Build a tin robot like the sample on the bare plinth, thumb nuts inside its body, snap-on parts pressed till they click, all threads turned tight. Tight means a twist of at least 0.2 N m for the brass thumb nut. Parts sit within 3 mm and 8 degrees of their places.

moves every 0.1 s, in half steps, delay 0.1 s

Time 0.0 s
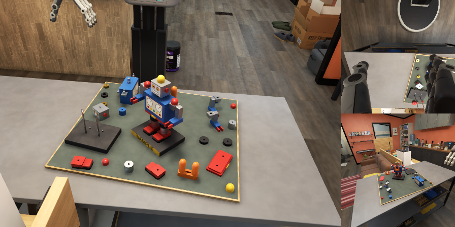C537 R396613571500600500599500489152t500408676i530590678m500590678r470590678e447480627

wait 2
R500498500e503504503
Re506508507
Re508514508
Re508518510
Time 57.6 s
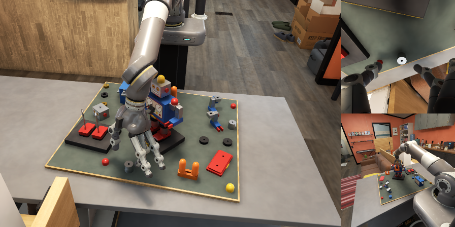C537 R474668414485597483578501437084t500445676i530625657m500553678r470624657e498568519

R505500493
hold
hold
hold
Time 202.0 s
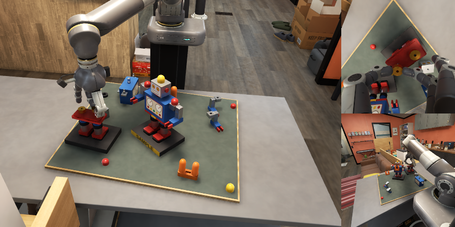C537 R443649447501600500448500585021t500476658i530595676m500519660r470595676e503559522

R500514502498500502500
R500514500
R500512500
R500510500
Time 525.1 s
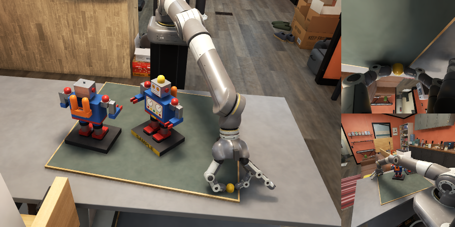C537 R559684393510589455599496513028t500472658i530625657m500523660r470624658e525594515

Rt500504500m500495500
Rt500504500m500499500
Rt500500499i500499501m500498499r500501499
Rt500502498i500495504m500495497r500498502
Rt500502498i500493506m500493496r500493506
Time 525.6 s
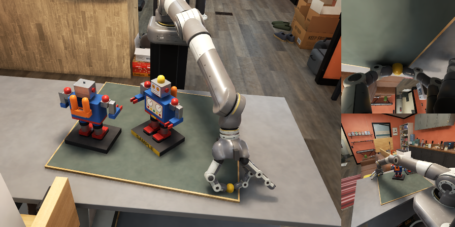C537 R559684393510589455599496513022t500475658i530625657m500520661r470624658e525594515

Ri500493506r500490508
Rt500504499i500492506m500493498r500490508
Rt500503499i500492506m500496499r500492506
Rt500502500i500492506m500498500r500497502
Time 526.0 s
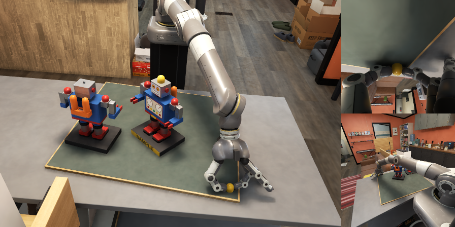C537 R559684393510589455599495513020t500475657i530617664m500518659r470614666e525594515

Ri500494504r500501499
Ri500498501r500504497
R498498500m500496498r500501499
R496490501t500503499i500497502m500495498r500498501
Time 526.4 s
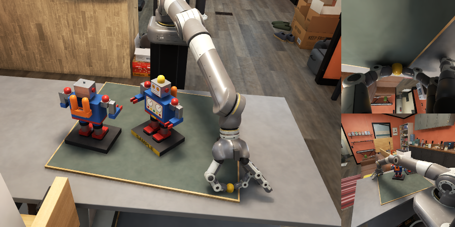C537 R559684393510589455599495513021t500475658i530610668m500519660r470613667e524594515

R492474503500502500500i500494504r500496503
R477454510500504500500t500502499m500497498r500495503
R466444516500504500500i500498501m500497499r500497501
R473460511i500501499r500501499
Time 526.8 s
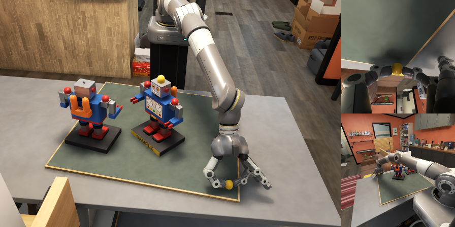C537 R557679394510589455599495512020t500475658i530606671m500518660r470610669e522586515

Ri500501499m500496498r500499500
Rt500503499i500499500m500495498r500497502
R500500500t500502499i500499500m500497498r500496502
Ri500501499r500499500
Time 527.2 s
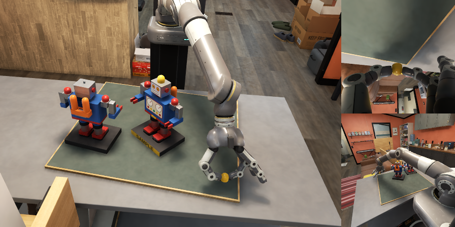C537 R553674396509589455599495511021t500475658i530606671m500518660r470607670e520580516

R494494503500502500500i500503498r500502499e490494500
R468468513500504500500i500503498m500497499r500504498
R436434527500508500500
R416418534500510500500i500502499
